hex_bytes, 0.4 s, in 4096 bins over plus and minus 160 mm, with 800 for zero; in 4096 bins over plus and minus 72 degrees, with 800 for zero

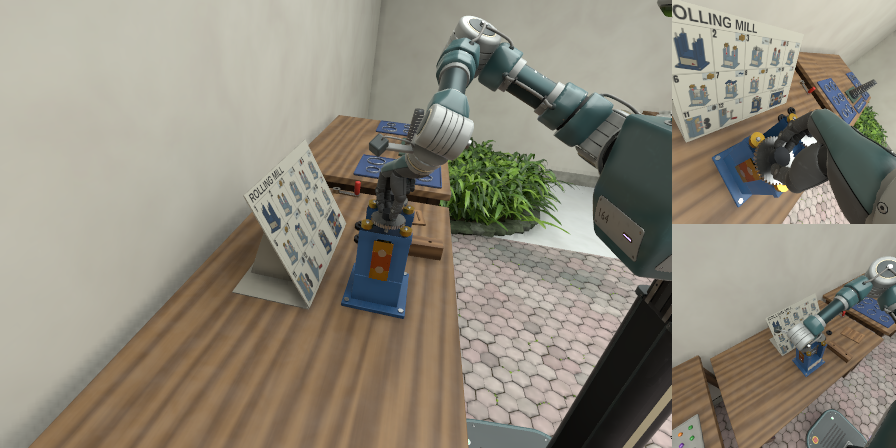R 138 347 686, -1 100 0, -28 -1 96, 21, tips 15 29 124, 25 64 126, 6 66 125, -10 43 56, -22 42 51. Base. Camera 1362, 4 49 87, 100 -8 0

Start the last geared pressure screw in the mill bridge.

80880B7FC80980CD11EEE7FE7EF8028007F67F47F87F4803800800800800800800800800800
